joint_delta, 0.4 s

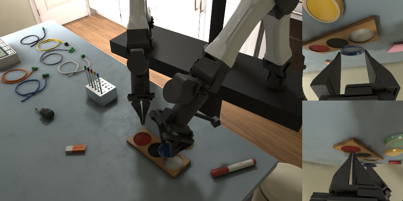R joints 40 35 97 7 90 0, 461 35 43, 50 42 -75, -65 76 0, 2. L joints 15 24 111 7 83 -9, 501 170 54, 57 -28 -78, 44 90 0, 54. Camera 899 477 668, -56 -51 -65, -64 77 -5

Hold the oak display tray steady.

R500502497501500500500 L487500506494501500499
